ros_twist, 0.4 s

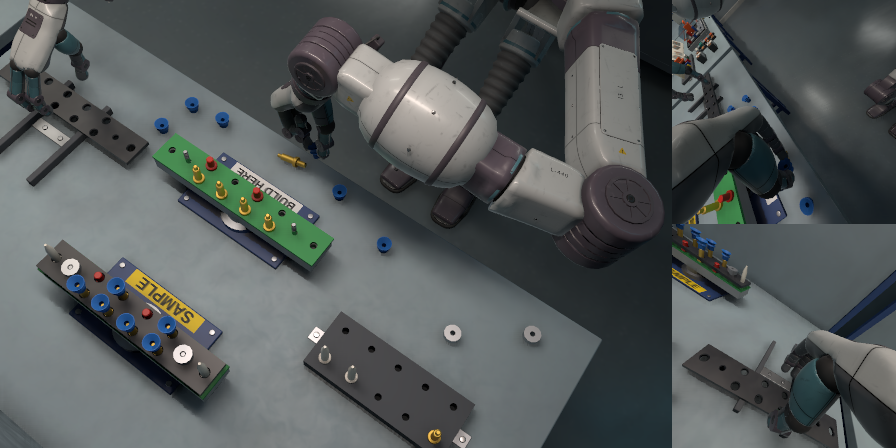R 790 -415 78, 0 0 -100, 100 5 0, 71, tips 22 12 154, 30 104 155, 6 104 155. L 596 6 76, 9 36 -93, 2 93 36, 7, tips 22 -39 152, 24 -77 154, 9 -56 79. Base. Camera 1088 428 1058, -36 -27 -89, -63 78 2

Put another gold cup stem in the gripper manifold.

right_twist: {linear: {x: 0.000, y: 0.000, z: 0.000}, angular: {x: 0.00, y: 0.00, z: 0.00}}
right_gripper: {position: 0.071}
right_thumb: {thumb_x: 0.000, thumb_y: 0.000, thumb_z: 0.000}
right_index: {index_x: 0.000, index_y: 0.000, index_z: 0.000}
right_middle: {middle_x: 0.000, middle_y: 0.000, middle_z: 0.000}
left_twist: {linear: {x: 0.038, y: 0.100, z: 0.000}, angular: {x: -0.26, y: -0.07, z: 0.62}}
left_gripper: {position: 0.000}
left_thumb: {thumb_x: 0.000, thumb_y: 0.000, thumb_z: 0.000}
left_index: {index_x: 0.000, index_y: 0.000, index_z: 0.000}
left_middle: {middle_x: 0.000, middle_y: 0.000, middle_z: 0.000}
cmd_vel: {linear: {x: 0.000, y: 0.000}, angular: {z: 0.000}}
